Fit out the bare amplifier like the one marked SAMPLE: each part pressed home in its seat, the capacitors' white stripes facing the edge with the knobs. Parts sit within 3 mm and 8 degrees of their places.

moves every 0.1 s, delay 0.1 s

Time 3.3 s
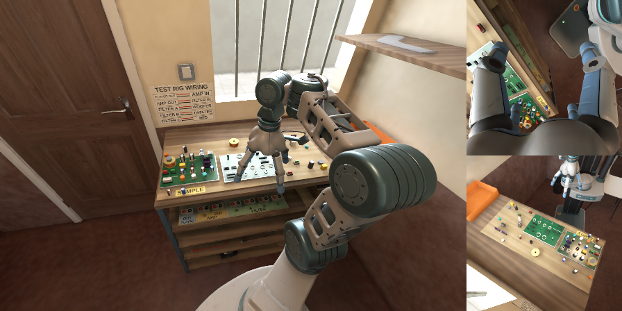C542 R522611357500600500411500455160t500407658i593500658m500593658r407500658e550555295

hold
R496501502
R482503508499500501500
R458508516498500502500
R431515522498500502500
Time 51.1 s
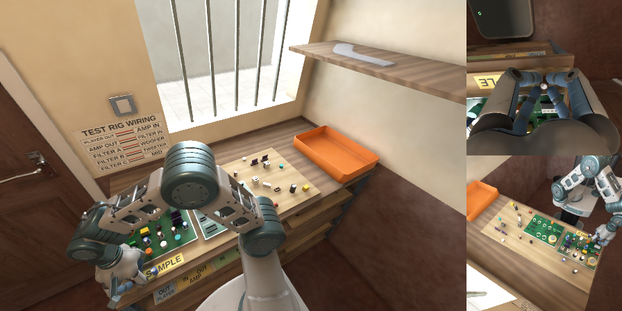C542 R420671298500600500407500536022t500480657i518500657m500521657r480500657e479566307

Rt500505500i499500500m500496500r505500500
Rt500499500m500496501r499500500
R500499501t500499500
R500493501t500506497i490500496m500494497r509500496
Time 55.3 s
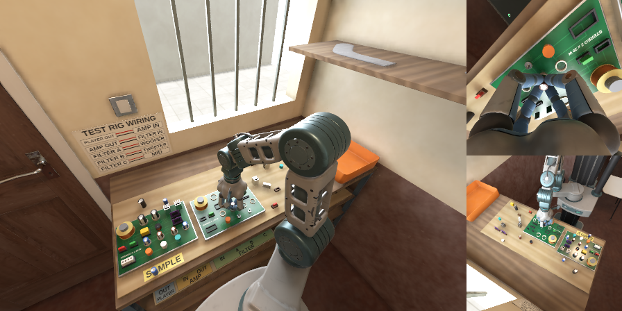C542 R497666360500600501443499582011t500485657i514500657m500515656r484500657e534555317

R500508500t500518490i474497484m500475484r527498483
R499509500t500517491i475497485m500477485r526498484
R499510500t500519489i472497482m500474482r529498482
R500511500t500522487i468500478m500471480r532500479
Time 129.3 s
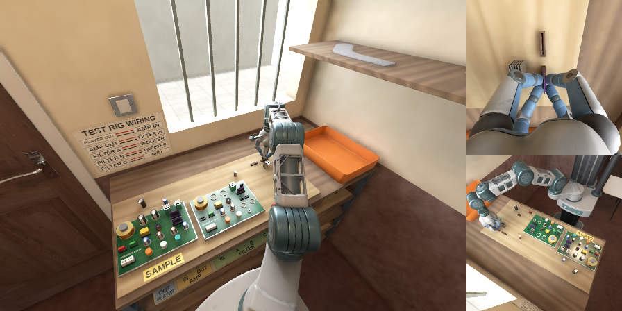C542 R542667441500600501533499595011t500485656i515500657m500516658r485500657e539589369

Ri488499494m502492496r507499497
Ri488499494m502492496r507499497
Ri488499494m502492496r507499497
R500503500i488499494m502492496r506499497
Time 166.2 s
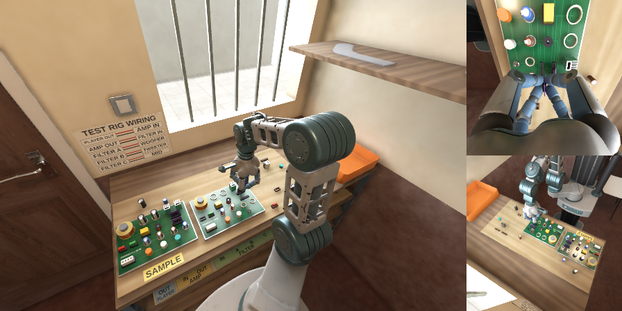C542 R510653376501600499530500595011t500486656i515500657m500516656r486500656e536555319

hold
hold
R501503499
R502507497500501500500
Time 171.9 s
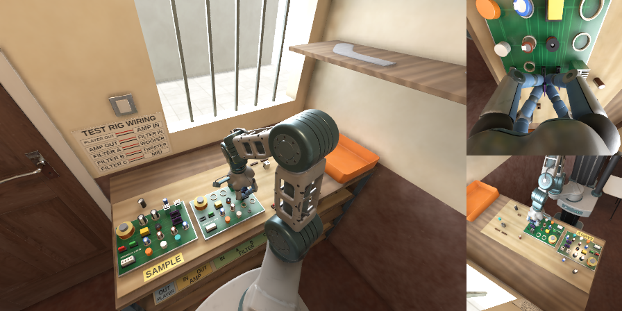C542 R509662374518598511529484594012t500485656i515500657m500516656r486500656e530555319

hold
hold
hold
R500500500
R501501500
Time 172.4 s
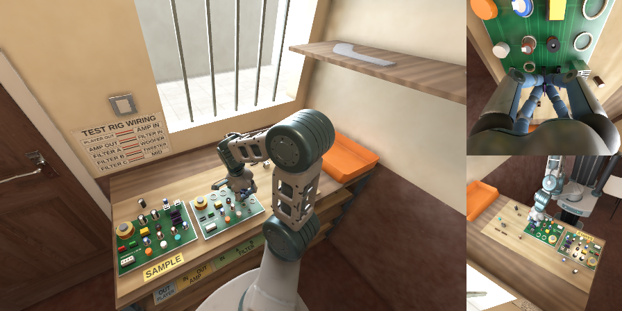C542 R509663373520597514529480594012t500485656i515500657m500516656r486500656e528555319

R501502500
R500504500
R500505500
R500506500
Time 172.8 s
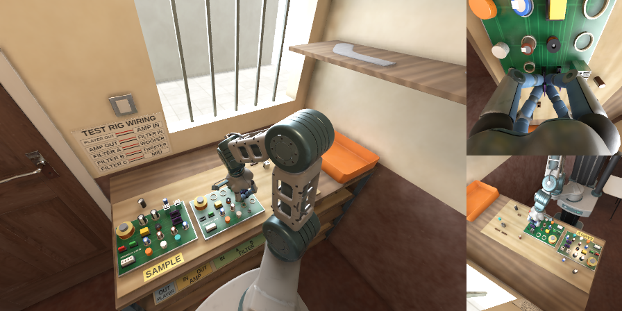C542 R509664373520597514529480594012t500485656i515500657m500516656r486500656e528555319

R500506500
R500505500
R500504500500500500500
hold
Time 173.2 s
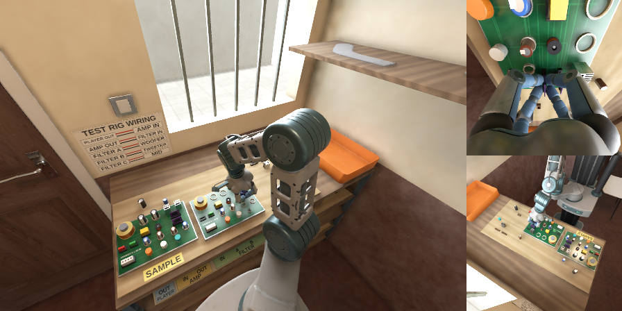C542 R510665374521597515529480594012t500485656i515500657m500516656r486500656e527555320

hold
R500506500t500513493i479500488m500480489r520500489
R500508500t500516490i474500483m500474484r525500484
R500507500t500517490i473500483r526500484
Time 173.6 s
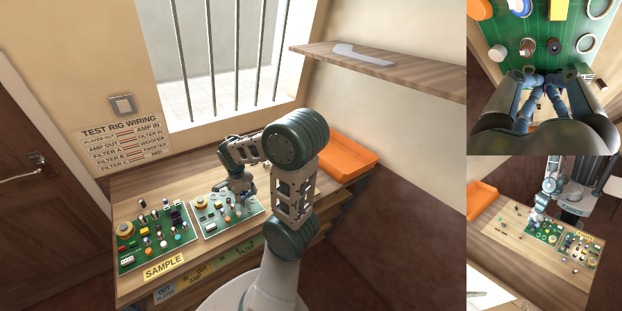C542 R509666374521597515529480593011t500486656i515500657m500516656r486500656e527555321

Ri473500482m500474483
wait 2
R500502500t500508496i486500493m500486493r513500493
R500500500t500501500i500500501m500500501r501500500
Rt500498500i502500500m500502500r498500500
Rt500497500i503500500m500503500r497500500
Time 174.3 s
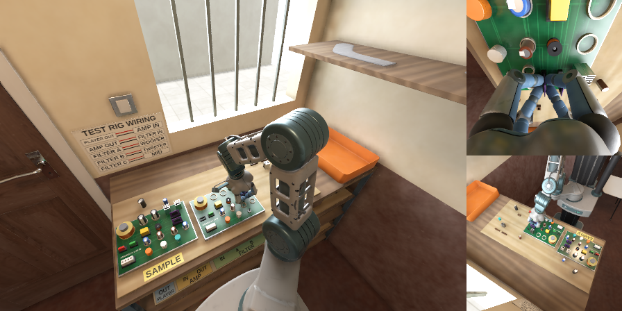C542 R510666374521597515529480593012t500486656i515500657m500516657r485500656e527555321

Ri502500499m500502499
hold
hold
hold
R500489500t500495500i507500500m500506500r493500500
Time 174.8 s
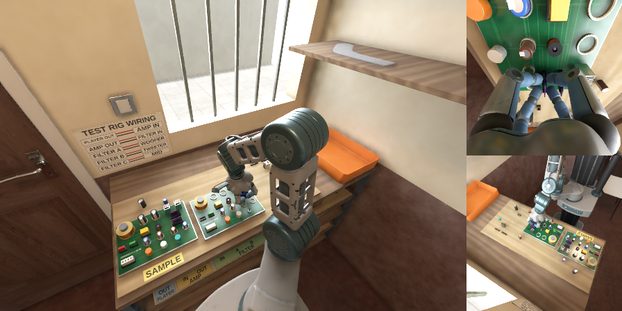C542 R510666373521597514529480594018t500483656i518500657m500519656r483500656e527555321

R500478501t500490501i511500500m500511500r486500500
R499470502500498500500t500489502i510500501m500510501r489500501
R499469507498495500500i507500501
R496479520494483500500t500496501
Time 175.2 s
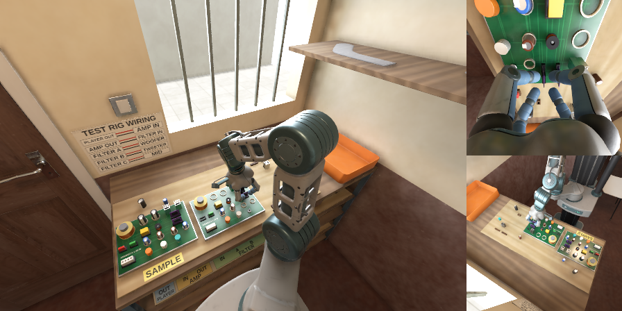C542 R509657374520597515527480594037t500473657i527500657m500528657r472500657e531554316

R493492536491470501500
R490500549489459502500e490511538
R489503556488452504500r499500500
R490512557489449506500
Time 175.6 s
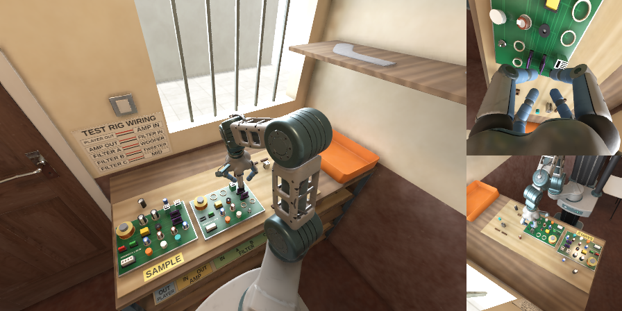C542 R507653387514599510490492599040t500470658i529500657m500530657r471500657e528556325

R490520556491452506500
R492522543495463505500
R495518527498475505500
R497510512500487503500
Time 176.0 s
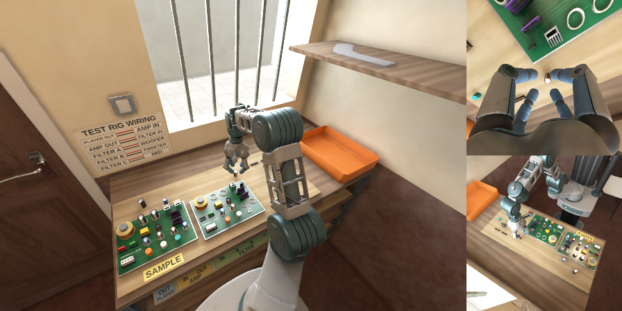C542 R502661410502600500428501570040t500470658i529500657m500530657r470500657e524568348

hold
hold
hold
R500500500
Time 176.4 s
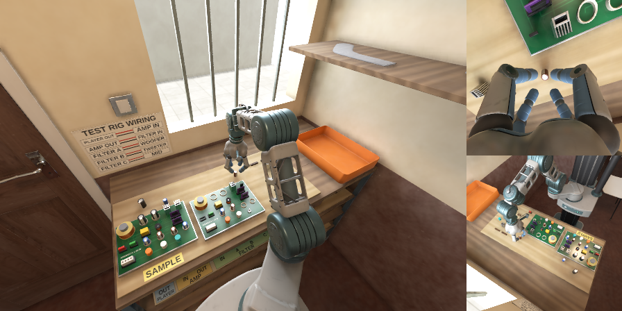C542 R502662412500600500423500564040t500470658i529500657m500530657r470500657e524569349

R499503500t500505500i495500500m500496500r504500500
R498509499
R498514499t500505500i495500500m500496500r504500500
R499516500t500505500i495500500m500496500r505500500
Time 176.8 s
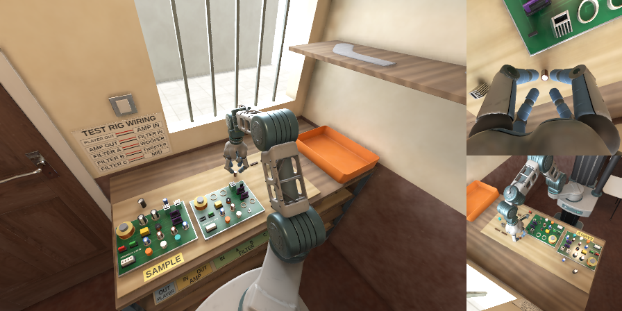C542 R501665412500600500423500564033t500474658i526500657m500527657r473500657e523570350

R500515500t500505500i495500500m500496500
R500512500t500505500i495500500m500496500r504500500
R500507500t500505500i495500500m500496500r505500500
Rt500505500i495500500m500496500
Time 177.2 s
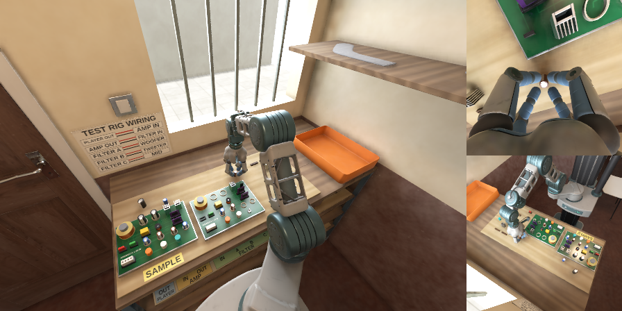C542 R501670412500600500423500564025t500479658i521500657m500523657r477500657e523571352

Rt500505500i495500500m500496500r505500500
Rt500506500i495500500m500496500r505500500
Rt500506500i495500500m500495500r505500500
Rt500505498i494500497m500494498r506500498
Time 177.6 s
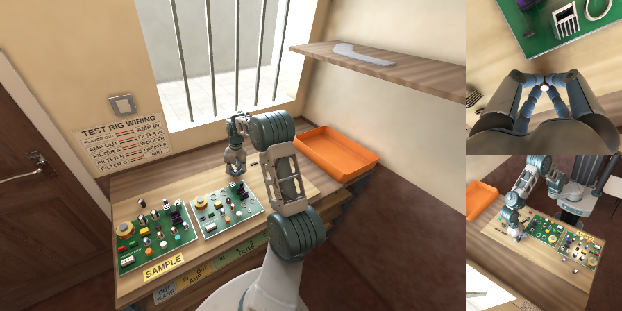C542 R501671412500600500423500564015t500485658i516500658m500519658r482500658e523571352

Rt500513492i480500488m500480489r519500489
R500500500t500521485i468500477m500468478r531500478
R500492498t500523483i466500474m500465475r534500475
R501480496t500522485i467500475r533500476
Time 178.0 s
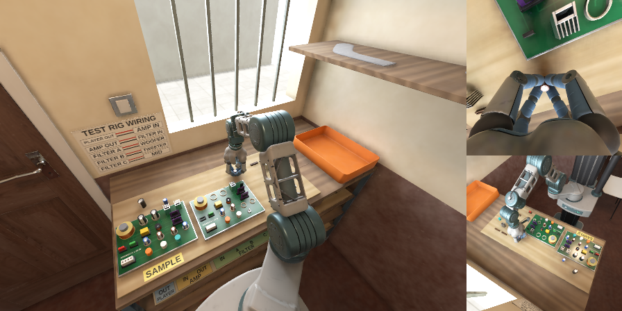C542 R501671412500600500423500564012t500487657i514500657m500518657r484500657e523571352

R503462485500501500500i467500476
R506443466
R509441448499502500500
R511456435499502500500
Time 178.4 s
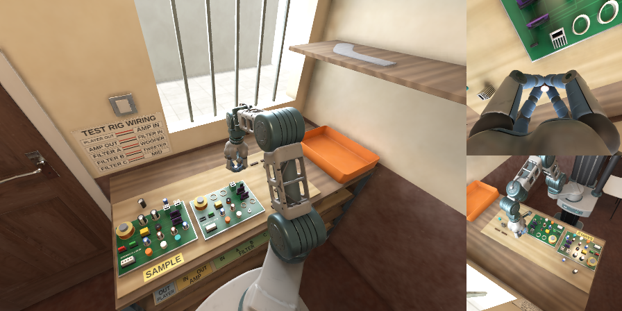C542 R502656405500600501424499565011t500487656i514500657m500518657r484500657e526564341

R512483430499502500500
R513509430499503500500
R511524440
R508528457e516498481
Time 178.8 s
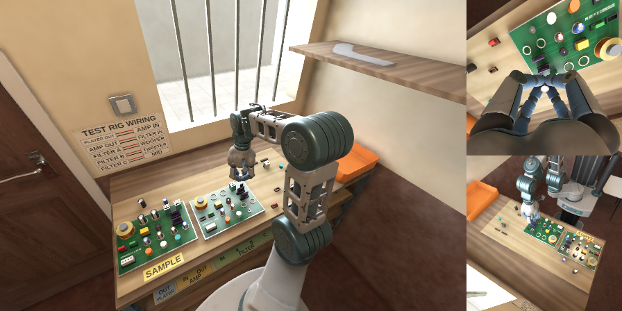C542 R507647377500600502426499568011t500487656i514500657m500518657r484500657e537555317

R504522475498501500500
R502511489
hold
hold
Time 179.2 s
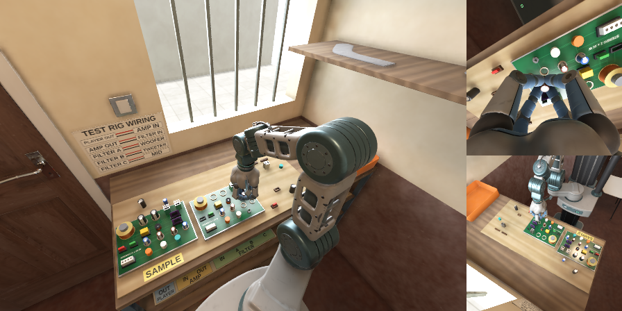C542 R509656365500600500427500569011t500487656i514500657m500517657r484500657e541554311

R501499500500500500500
hold
R500501500501500500500t500521487
R500508499505502502500
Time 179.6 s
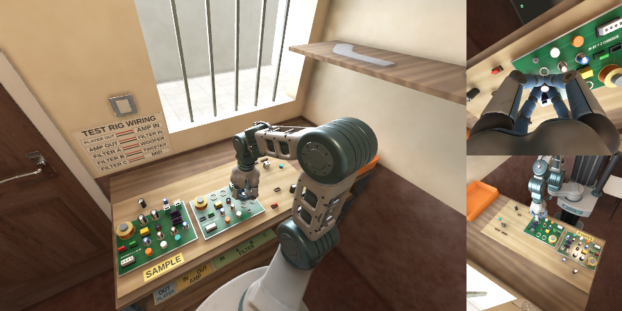C542 R509655365500600500427500569011t500487656i514500657m500517657r484500657e541554311

R501515498509504503500
R501519498508504502500
R501520499
R500516500
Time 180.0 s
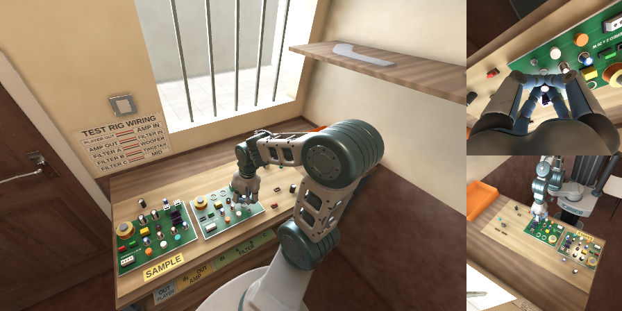C542 R509661365498600509430492571011t500487656i514500657m500517657r484500657e542554309

R500510500
R500507500
R500507499
R500507500e501503505
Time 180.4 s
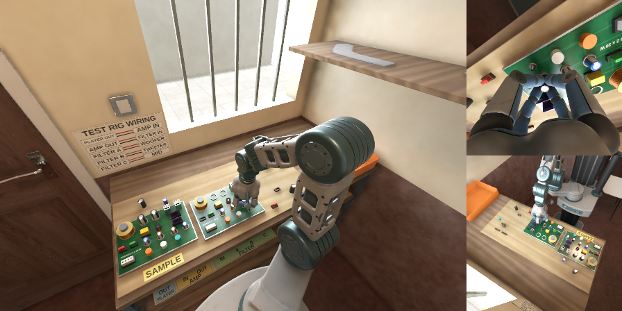C542 R509666365498599510431491572011t500487656i514500657m500517657r484500657e541554312

R500509500
R500509501500500501500
R500512501
R500511501t500522486m500467477
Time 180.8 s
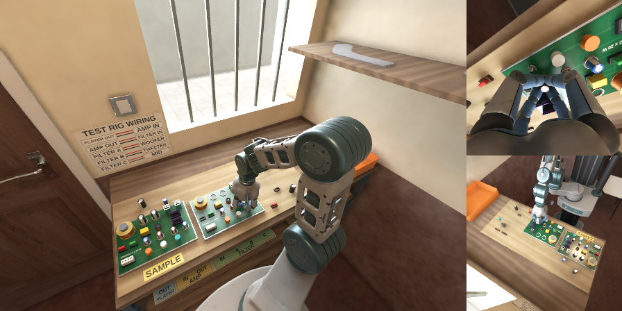C542 R509668365497599510431490571011t500487656i513500657m500517657r484500656e541555314

hold
hold
R500505501t500511494i482500490m500482490r518500490
R500501500t500499500i501500500m500499500r501500500
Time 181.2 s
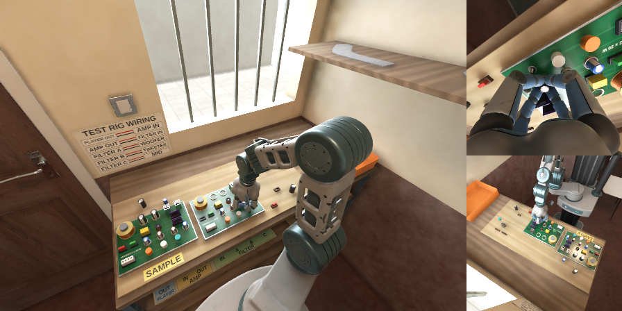C542 R509668365496599511431490571011t500487656i513500656m500517656r484500656e541555314

R500500500t500498500i502500500m500502500r498500500
Rt500496500i504500500m500504500r496500500
hold
Rt500497500i503500500
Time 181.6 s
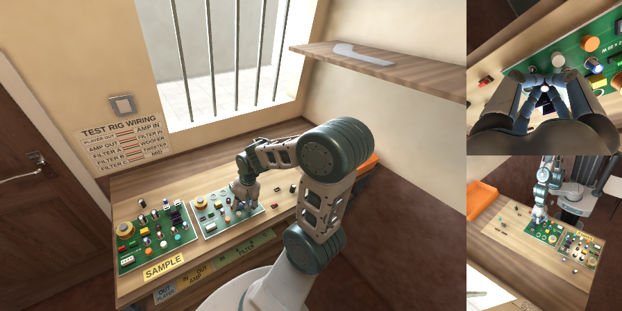C542 R509668364497599510431490571017t500485657i516500657m500520657r481500657e541555313

Rt500497500i503500500m500500499
Rt500496500i503500500m500499500
Rt500497501m500500501r499500501
R500498500t500494501i504500500m500502501r497500501
R500489500t500494502
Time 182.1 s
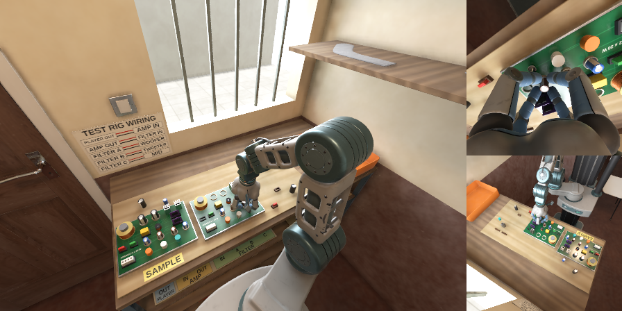C542 R509668364497599510431491571022t500480656i521500657m500522657r479500657e541555313

R501478500t500494501m500502500
R503471501t500498500
R510472501499502500500t500501500i501500501
R527483503497507500500
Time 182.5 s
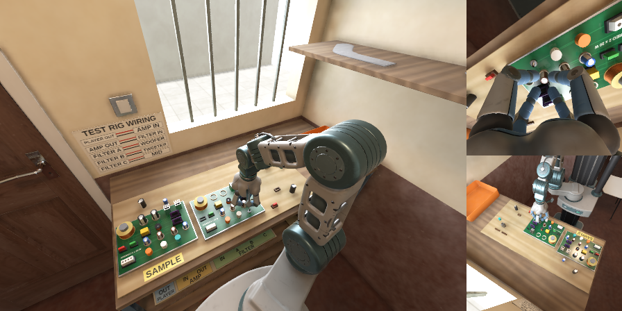C542 R510660364497599510431490571030t500474658i523500657m500523657r477500658e545554308

R546496504495512499500
R562508505494516499500
R564515505494516499500
R551521504496513499500
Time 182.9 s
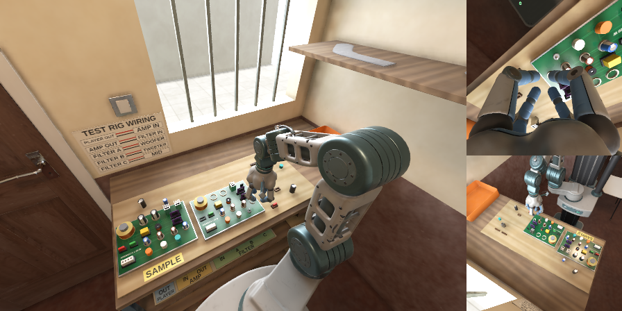C542 R527657366498600504443496582029t500476658i524500658m500524657r476500658e549554305

R533522503498508499500e507505514
R515514501499504499500
R505504500
hold
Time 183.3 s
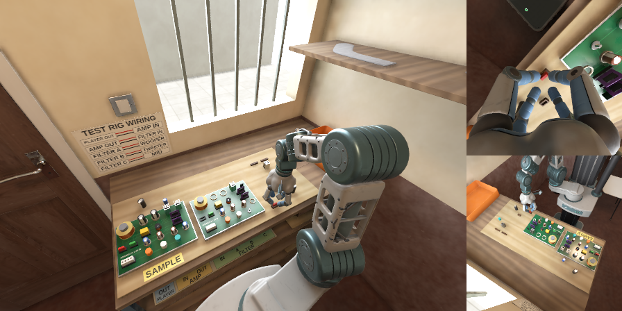C542 R543664366499600500454500589029t500476658i524500658m500524657r476500658e552556310

hold
R499502500
R498511500
R498520500500499499500
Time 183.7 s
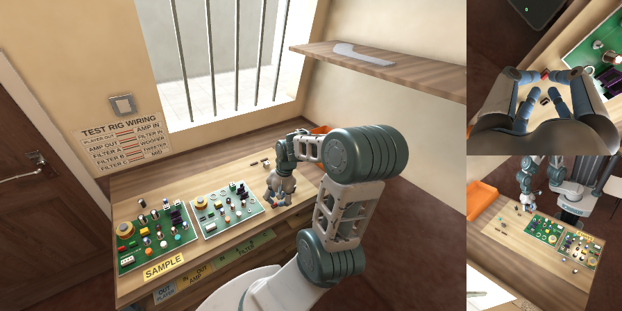C542 R543665367500600500454500589028t500476658i524500658m500524657r476500658e552556311

R499519500
R499512500
R500505499
hold
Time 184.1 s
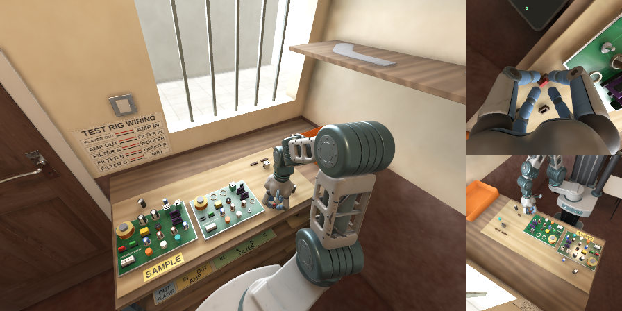C542 R542672367500600500454500589028t500476658i524500658m500524657r476500658e551557315

hold
hold
Rt500506500i494500500m500495500r505500500
hold
Rt500506500i494500500r505500500
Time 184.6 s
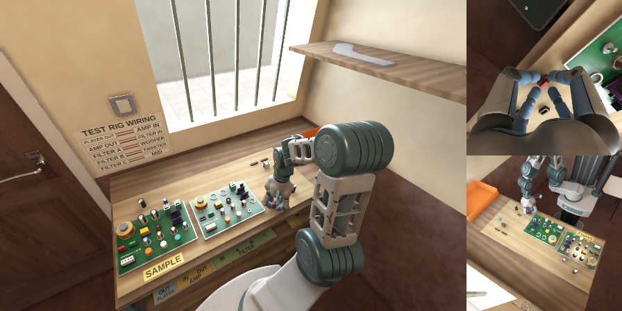C542 R543672366500600500454500589027t500477658i523500658m500523657r477500658e551557315

Rt500506500i494500500m500495500r505500500
Rt500506500i494500500m500495500r505500500
Rt500506500i499500499r503500500
Rt500506500m500495500r500500499
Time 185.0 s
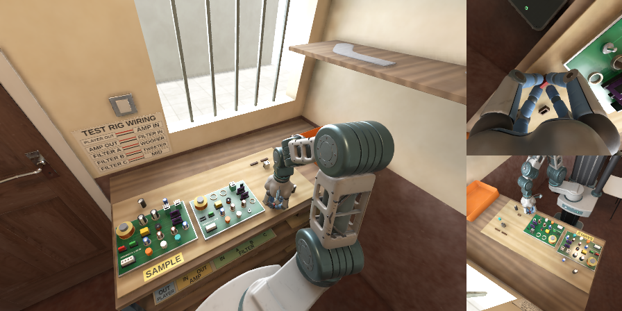C542 R543672366500600500454500589011t500486658i517500659m500516657r482500658e551557315

Rt500506500m500495500
Rt500501499m500495500
Rt500502499m500499500r502500500
Rt500507496i491500496m500492495r510500496
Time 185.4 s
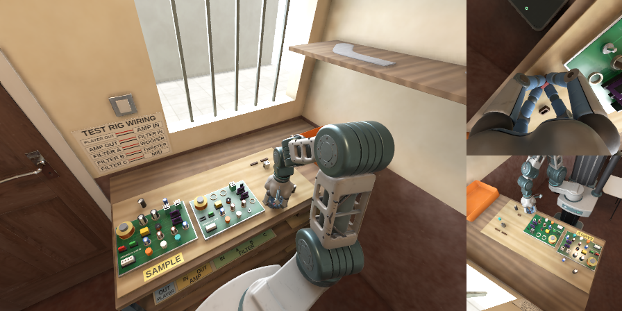C542 R543672366500600500454500589004t500489658i518500658m500513658r481500658e551557315

Rt500513494i483500492m500485491r517500492
Rt500516491i478500488m500479487r522500488
hold
hold
